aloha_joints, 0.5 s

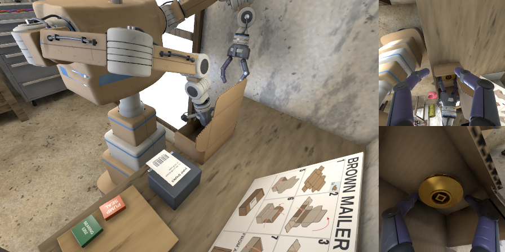R joints 100 -3 -112 81 -57 -2 50, 452 -2 859, 25 18 -95, -59 81 0, 96, tips 0 -57 146, 0 56 146. L joints 128 33 -118 101 -60 29 -30, 432 201 1015, 9 -26 -96, 97 -18 14, 52, tips 0 35 146, 0 -34 147. Torso joints 471. Base. Camera 622 -509 1357, -36 67 -65, 85 52 7
[2.233, 0.576, -2.060, 1.758, -1.045, 0.504, -0.515, 0.41, 0.000, 0.035, 0.146, 0.000, -0.034, 0.147, 1.749, -0.055, -1.959, 1.413, -0.996, -0.032, 0.869, 0.76, 0.000, -0.057, 0.146, 0.000, 0.056, 0.146, 0.471, 0.000, 0.000, 0.000]

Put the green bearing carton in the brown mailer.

[2.234, 0.577, -2.060, 1.760, -1.045, 0.504, -0.514, 0.41, 0.000, 0.035, 0.146, 0.000, -0.034, 0.147, 1.889, -0.026, -1.895, 1.474, -1.068, 0.073, 0.913, 0.57, 0.000, -0.045, 0.146, 0.000, 0.044, 0.147, 0.471, 0.000, 0.000, 0.000]
